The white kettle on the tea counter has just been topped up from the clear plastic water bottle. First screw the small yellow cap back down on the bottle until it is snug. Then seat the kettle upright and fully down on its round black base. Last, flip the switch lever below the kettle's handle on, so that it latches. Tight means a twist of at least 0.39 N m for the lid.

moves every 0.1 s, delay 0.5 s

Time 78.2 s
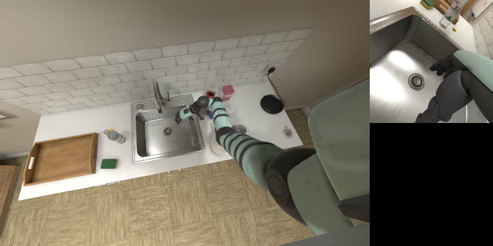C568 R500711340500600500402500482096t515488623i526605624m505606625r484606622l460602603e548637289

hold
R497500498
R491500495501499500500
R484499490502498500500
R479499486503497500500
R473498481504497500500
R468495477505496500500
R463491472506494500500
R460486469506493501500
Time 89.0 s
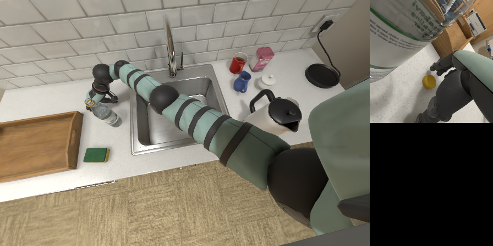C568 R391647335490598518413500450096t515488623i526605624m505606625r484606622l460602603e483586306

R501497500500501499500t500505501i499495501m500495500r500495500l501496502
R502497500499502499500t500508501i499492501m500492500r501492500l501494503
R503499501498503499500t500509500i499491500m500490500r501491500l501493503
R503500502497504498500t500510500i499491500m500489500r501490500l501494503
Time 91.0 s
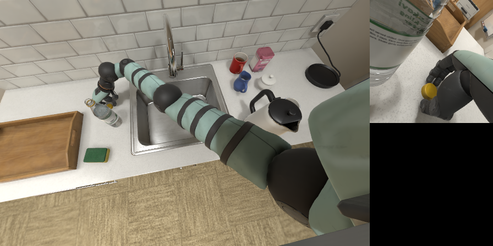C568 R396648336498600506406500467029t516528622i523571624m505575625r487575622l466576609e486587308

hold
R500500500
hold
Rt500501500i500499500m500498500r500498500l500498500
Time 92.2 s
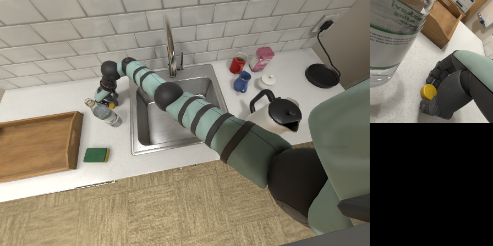C568 R398648337500600500403500474030t515524624i522569625m505569625r487570622l467570609e487586310

Rt501514497i500496499m500497499
Rt501510498i500496499
Ri500494499m500496499r500499500l500499500
hold
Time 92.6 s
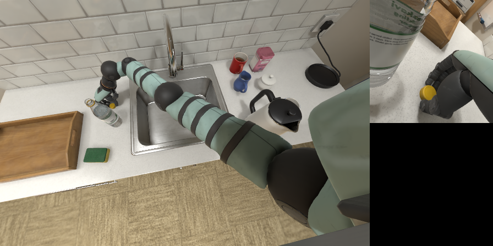C568 R398648337500600500403500474027t515523624i522565626m505567626r488564622l468564609e487586310

Rm500495498
R500498500
R500494500e500497499
R500490500e500491499
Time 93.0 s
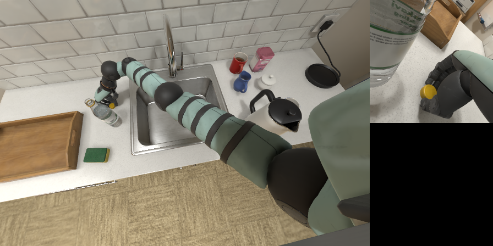C568 R398648337500600500403500474025t515527624i522566625m505567625r488561622l469562609e487586310

R500486500t501510498m500496499e500486499
R500483500e500484500
R500479500e500483500
R500480500e500483500
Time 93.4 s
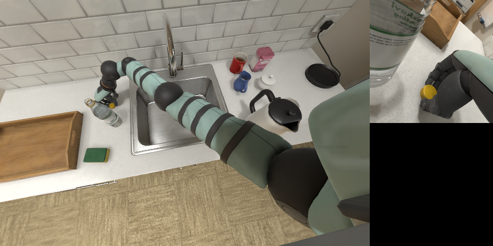C568 R398648337500600500403500474025t515526624i522566625m505566625r488560622l469561609e487586310

R500482500e500483500
R500483500e500483500
R500485500e500484499
R500484500e501484499
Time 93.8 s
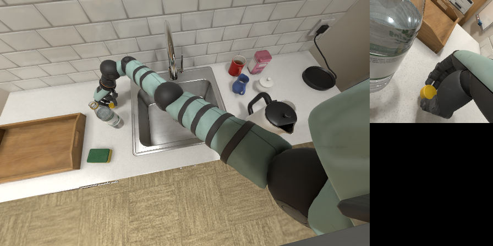C568 R398647337500600500403500474025t515526624i522566626m505567625r488560622l469561609e487587310

R500483500e500483499
R500483500e500483500
R500483500e500483499
R500483500e500483500
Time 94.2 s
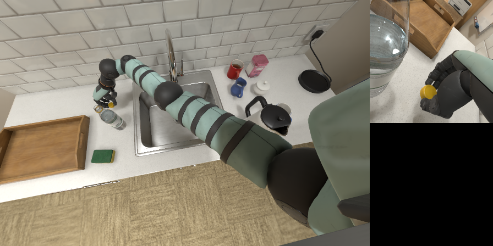C568 R398646337500600500403500474025t515526624i522566626m505567625r488560622l469561609e487587310

R500484500e500484500
R500485500e500484499
R500484500e500483499
R500482500e500482500
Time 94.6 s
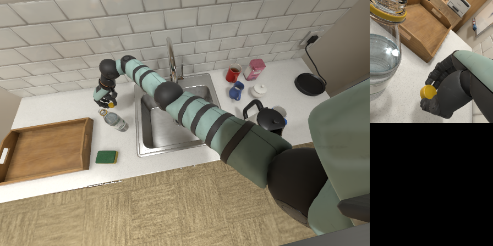C568 R398646337500600500403500474025t515526624i522566626m505567625r488560622l469561609e487587310

R500481500e500483500
R500483500e500484500
R500484500e500484499
R500483500e500483499
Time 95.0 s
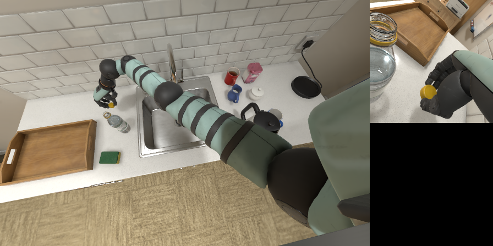C568 R398646337500600500403500474025t515526624i522566626m505567625r488560622l469561609e487587310

R500484500e500483499
R500484500e500483499
R500483500e500483500
R500484500e500484500
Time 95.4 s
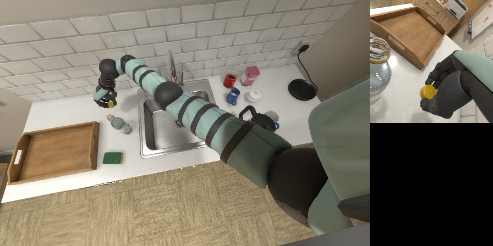C568 R398646337500600500403500474025t515526624i522566626m505567625r488560622l469561609e487587310

R500484500e500484500
R500483500e500484500
R500484500e500484499
R500484500e500483499
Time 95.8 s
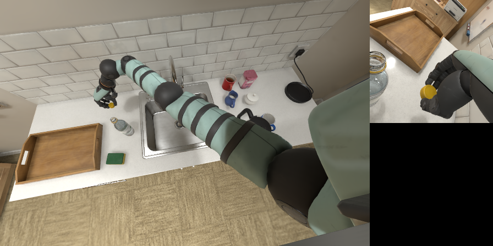C568 R398646337500600500403500474025t515526624i522566626m505567625r488560622l469561609e487587310

R500483500e500482500
R500482500e500482500
R500482500e500482500
R500482500e500483500
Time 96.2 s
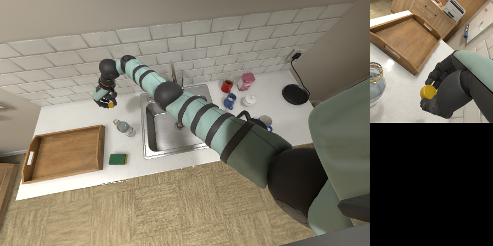C568 R398646337500600500403500474025t515526624i522566626m505567625r488560622l469561609e487587310

R500483500e500484500
R500484500e500484500
R500484500e500484499
R500486500e500484499
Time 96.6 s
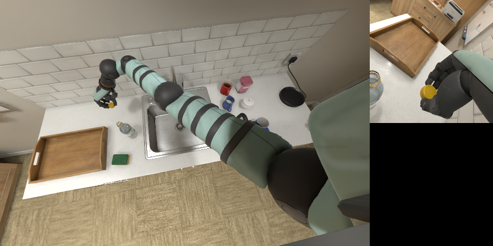C568 R398646337500600500403500474025t515526624i522566626m505567625r488560622l469561609e487587310

R500490500e500485499
R500494500e500490499
R500498500e500496499
hold
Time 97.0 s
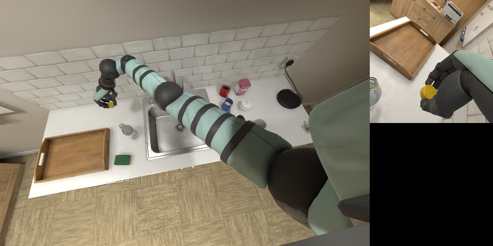C568 R398646337500600500403500474025t515526624i522566626m505567625r488560622l469561609e487587310

hold
R501502496500499500500
R503504491500497501500
R505508484500495501500
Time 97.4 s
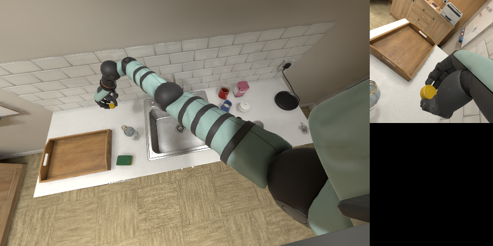C568 R398648337500600500403500474025t515526624i522566626m505567625r488560622l469561609e487587310

R507509481500494500500i500494498
R509512475500493500500
R511513471500493501500
R512515470500493501500
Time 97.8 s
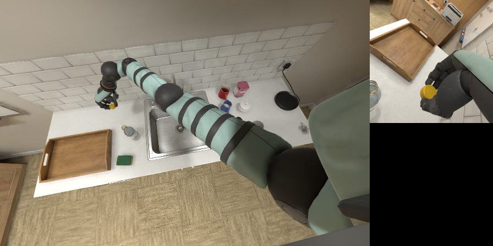C568 R399649336500600500404500473025t515526624i522566626m505567625r488560622l469561609e487587309

R511514474500493501500t501512497i500493498
R510514480499495500500m500495499
R508514486
R505511491500499500500
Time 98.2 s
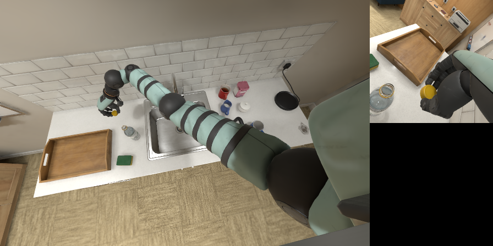C568 R402654326499600500407499464025t515526624i522565625m505567625r488560622l469561609e489596306

R503507494500499500500m500495498
R502503498
hold
hold
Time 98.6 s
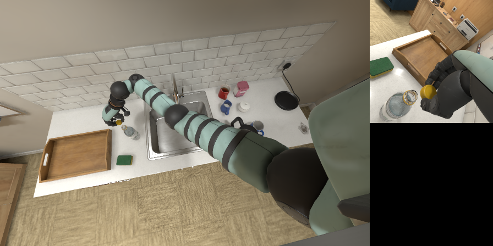C568 R407660316498600500410498456024t515526624i522565625m505567626r488560622l469561609e492606300

hold
R500504499
R501508499499500499500
R502511499
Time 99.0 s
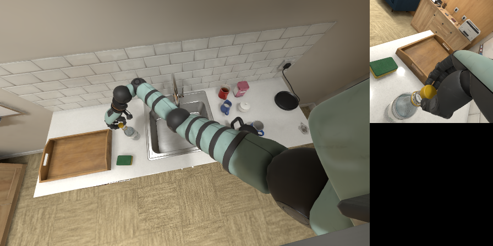C568 R408663314498600500411498455024t515526624i522565625m505566626r488560622l469561609e494610298

R501510500
R501509499
R500506500
R500504500
R501504500
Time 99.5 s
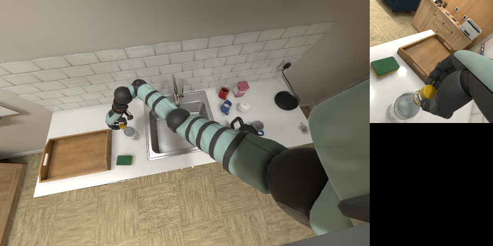C568 R408665313499600499411499455024t515526624i522565625m505566626r488560622l469561609e494610298

R501504500
R502505500
hold
hold
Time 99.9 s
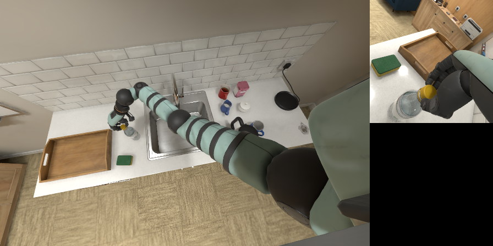C568 R409669313499600499411499455024t515526624i522565625m505566626r488560622l469561609e495611298

R502504499500503499500
R502504499500507499500
R502505499500512500500
R501505500500516500500
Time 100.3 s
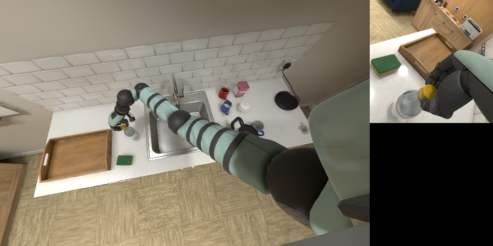C568 R409669313499600499411498455024t515526624i522565625m505566625r488560622l469561609e495612297

R502505499500517499500
R502505499500517499500t502513497
R502505498500517500500
R502505498500517500500
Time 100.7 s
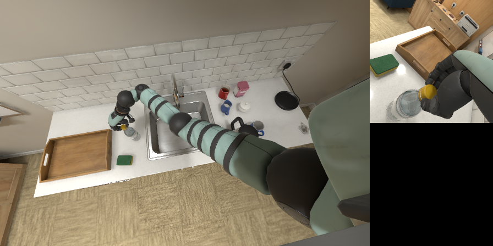C568 R409669313499600499408499462024t515526624i522565625m505566625r488560622l469561609e496614296

R502505499500517499500
R501505499500517499500
R502505499500517500500
R502505499500517500500
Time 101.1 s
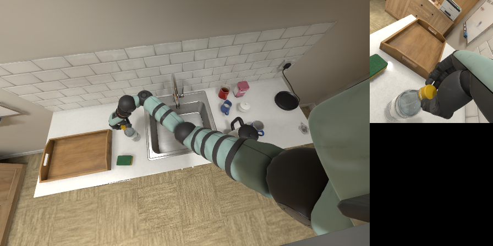C568 R408669313498600500401498486024t515526624i522565625m505566625r488560622l469561609e501622289

R502505499500517500500
R502505499500517499500
R502505499500517499500
R502505499500516500500
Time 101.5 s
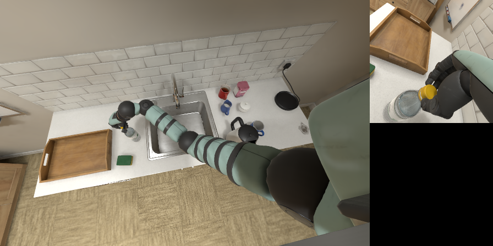C568 R408669313498600500401499512024t514526624i522565625m505566625r488560622l469561609e505629281

R503505499501513500500t504513497
R502505500501510499500
R502505499500506499500
hold
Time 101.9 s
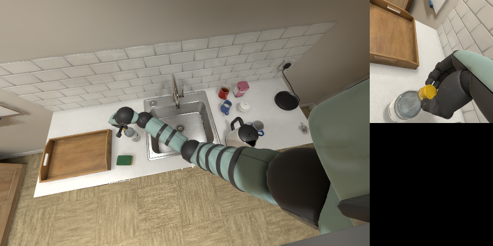C568 R408669313498600500407499537024t514526624i522565625m505566625r488560622l469561609e508634272

R502505500
hold
Rt501511498i500494499m500496499
R501503500t500505499i500497499m500498499
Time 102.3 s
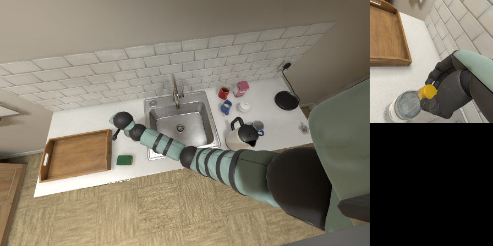C568 R408669313498600500414498552024t516526624i522565625m505566625r488560622l469561609e506635266

R500501500500500500500t500499500i500500499m500501500
R500500500i500501500r500501500l500501500
R500500500m500501500r500502500
R499493500501500502500t500499500i500501500m500501500l500502500
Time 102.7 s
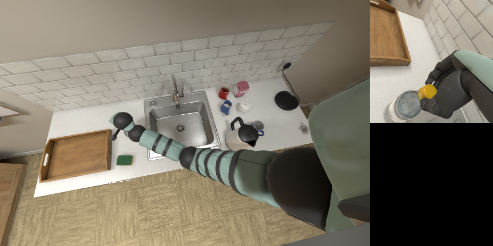C568 R408669313498600500415499553024t516527624i522565625m505566625r488560622l469561609e506635265

R499483500502499505500t500498500i500502500m500502500r500503500l499503500
R493477503505497507500t500494500i501507500m500506500r499507500l498507500
R487478507508494508500t500493500i501508500m500508500r499510500l498510500
R479485511509490507500t499495500r499511500l498511500
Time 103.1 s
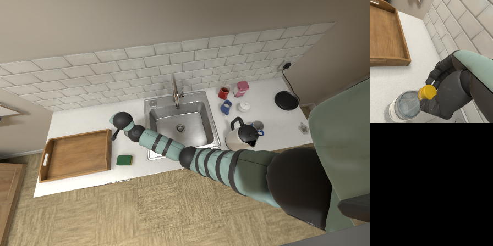C568 R408669313498600500415499553027t516525624i522567625m505567625r488561622l469562609e506635265

R477495514509485506500i500503500r499508500
R478501512508481506500
R483505508507479507500
R489503501505477509500
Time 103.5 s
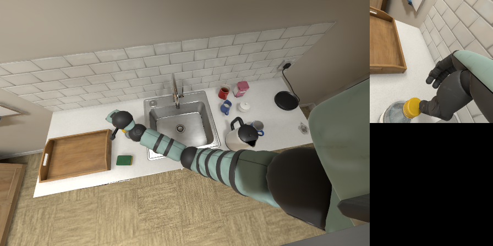C568 R407663314492600504415491551033t516522624i523570625m505570625r488565622l468566609e507635265

R495501495501476510500
R503498491498476510500
R509494488496478509500
R515496486494481507500
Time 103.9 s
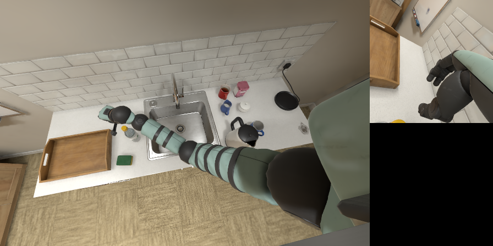C568 R396659320479597515407475526044t515517624i523576625m505576625r487576622l466577609e505633271

R517499486493483505500
R517504487493487503500
R515506490495491502500
R510506493497495501500
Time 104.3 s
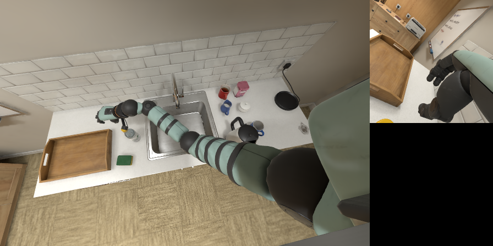C568 R393659318463592508407463495044t515517624i523576625m505576625r487577622l466577609e506630281

R504503498498498500500
R500501500
hold
hold
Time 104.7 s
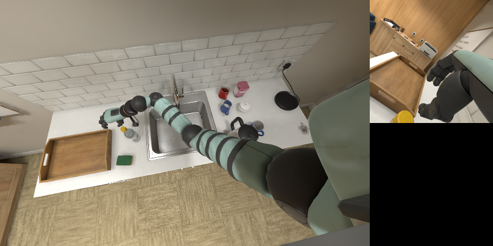C568 R401659310455589489415454476044t515517624i523576625m505576625r487577622l466577609e508627288

Ri500501501
Rt515508501i501512501m500505501r500501500
Rt540527494i503533495m500521503r499512501l499504500
Rt551548478i506553481m500544498r497534498l497513498
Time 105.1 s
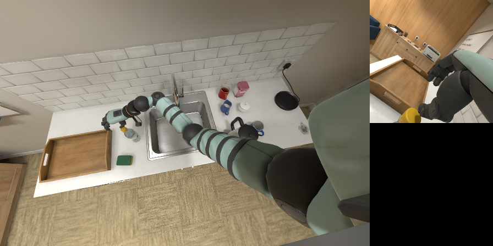C568 R402660309455588486416453474044t515517624i523576625m505576625r487577622l466577609e509627289

Rt535561462i505549475m500558484r495552487l493531488
Rt499561457i503527483m500546480r495550476l492536480
Ri501509492m500525484l494526482
Rt491514491i501505494m500512490r499509492l498509492
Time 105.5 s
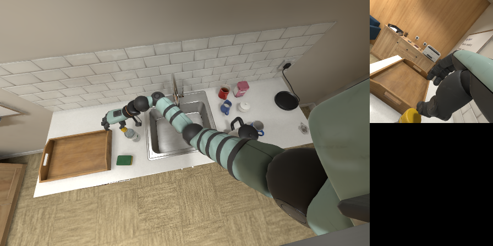C568 R402660309455588486416453474046t525521625i524584626m505580626r486578622l466577609e509627289

Rt497503499i500496502m500503497r500499501l499502498
Rt502499501i497473512m500483510r501488509l501497503
Rt502497502i495452510m500455514r503467513l504484509
Rt500498503i496455500m500447503r505451506l508465508
